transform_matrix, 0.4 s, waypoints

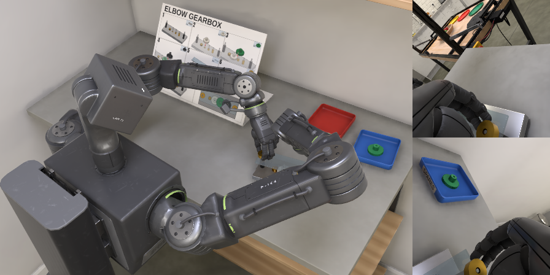R 517 -256 921, 0 1 -100, 63 -78 -1, 19, tips 12 22 104, 20 54 106, 5 54 105, -8 34 54, -18 33 49. L 473 -89 921, 0 0 -100, 37 93 0, 19, tips 12 -23 104, 20 -55 105, 5 -55 105, -8 -34 53, -18 -33 48. Base. Camera -303 -671 1909, 51 52 -69, 66 -75 -8
right matrix: 0.778 0.628 -0.004 0.517 0.628 -0.778 0.007 -0.256 0.002 -0.008 -1.000 0.921; gripper: 0.019; thumb: 0.012 0.022 0.104; index: 0.020 0.054 0.106; middle: 0.005 0.054 0.105; ring: -0.008 0.034 0.054; little: -0.018 0.033 0.049
left matrix: -0.930 0.367 -0.003 0.473 0.367 0.930 -0.001 -0.089 0.003 -0.002 -1.000 0.921; gripper: 0.019; thumb: 0.012 -0.023 0.104; index: 0.020 -0.055 0.105; middle: 0.005 -0.055 0.105; ring: -0.008 -0.034 0.053; little: -0.018 -0.033 0.048
base: 0.000 0.000 0.000

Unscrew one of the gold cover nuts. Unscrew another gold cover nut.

right matrix: 0.440 0.898 -0.005 0.517 0.898 -0.440 0.004 -0.255 0.001 -0.006 -1.000 0.920; gripper: 0.003; thumb: 0.015 0.044 0.098; index: 0.018 0.043 0.102; middle: 0.005 0.044 0.101; ring: -0.008 0.033 0.050; little: -0.017 0.033 0.046
left matrix: -0.998 -0.061 0.000 0.473 -0.061 0.998 0.007 -0.089 0.000 0.007 -1.000 0.921; gripper: 0.005; thumb: 0.014 -0.038 0.100; index: 0.019 -0.047 0.103; middle: 0.005 -0.049 0.103; ring: -0.008 -0.034 0.050; little: -0.017 -0.033 0.046
